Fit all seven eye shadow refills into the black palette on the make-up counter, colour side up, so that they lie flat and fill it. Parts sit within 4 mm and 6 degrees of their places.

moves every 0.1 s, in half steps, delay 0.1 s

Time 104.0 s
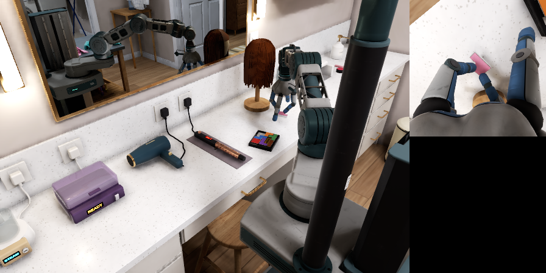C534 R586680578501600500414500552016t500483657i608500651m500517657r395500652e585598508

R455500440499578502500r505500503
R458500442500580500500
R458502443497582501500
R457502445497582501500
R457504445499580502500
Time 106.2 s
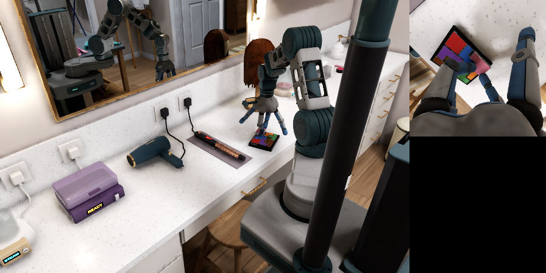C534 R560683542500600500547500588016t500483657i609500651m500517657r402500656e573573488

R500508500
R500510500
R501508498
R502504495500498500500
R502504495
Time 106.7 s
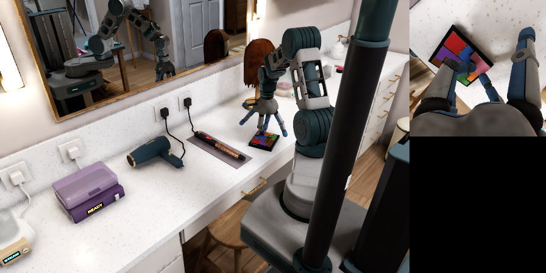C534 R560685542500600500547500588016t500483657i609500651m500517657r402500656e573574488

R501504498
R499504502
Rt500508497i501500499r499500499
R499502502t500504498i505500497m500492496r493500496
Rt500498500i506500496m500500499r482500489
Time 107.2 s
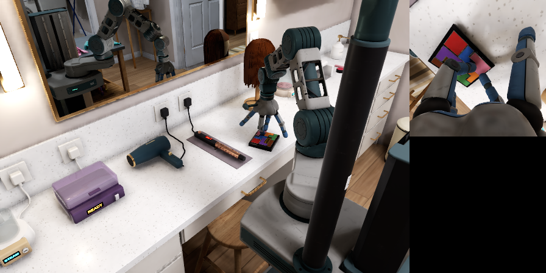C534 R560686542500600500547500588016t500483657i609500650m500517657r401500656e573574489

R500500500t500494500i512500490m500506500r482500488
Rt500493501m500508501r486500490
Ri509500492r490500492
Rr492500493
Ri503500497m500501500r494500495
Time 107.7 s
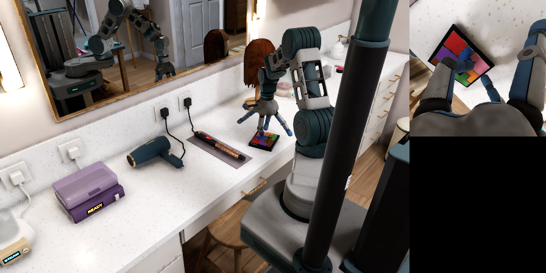C534 R560686542500600500547500588029t500476658i622500640m500524658r381500642e573574489

hold
Ri501500499
hold
hold
R500490500
R500476500t500495500m500506500
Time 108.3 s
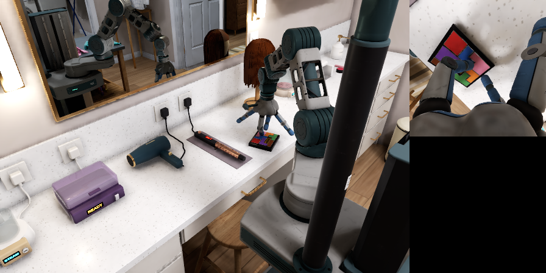C534 R560686542500600500547500588030t500475658i624500638m500524657r376500638e573574489

R500456500t500485500m500515500
R502440496
R509430489
R517428481
R524438476
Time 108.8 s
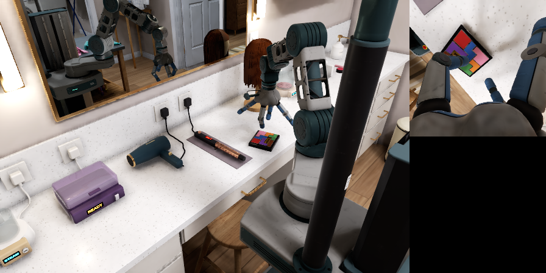C534 R562672541500600500546500589058t500461658i624500638m500538658r376500638e575569482

R524452476
R519468482
R512480488
hold
R501498498
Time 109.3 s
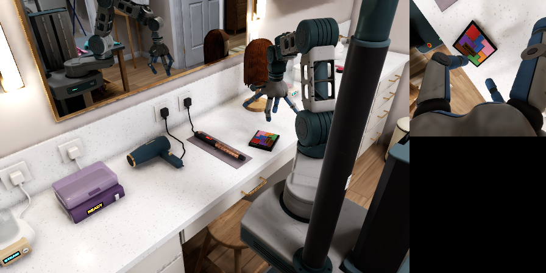C534 R566662536500600500547500588060t500460658i624500638m500539658r376500638e579564473

hold
hold
hold
hold
hold
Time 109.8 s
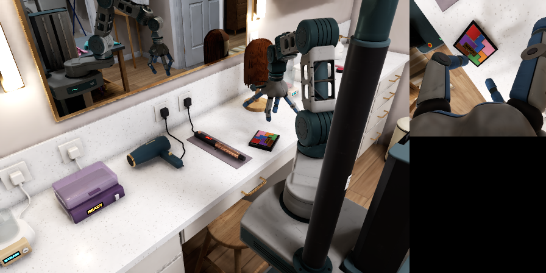C534 R566662536500600500547500588060t500460658i624500638m500539658r376500638e579564473

hold
hold
hold
hold
hold
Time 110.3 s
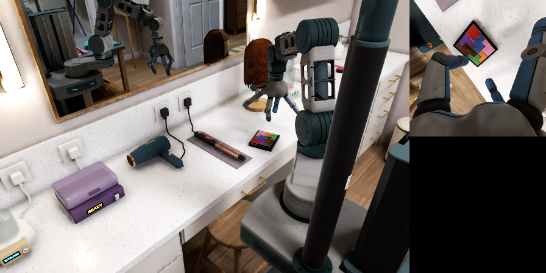C534 R566662536500600500547500588060t500460658i624500638m500539658r376500638e579564473

done
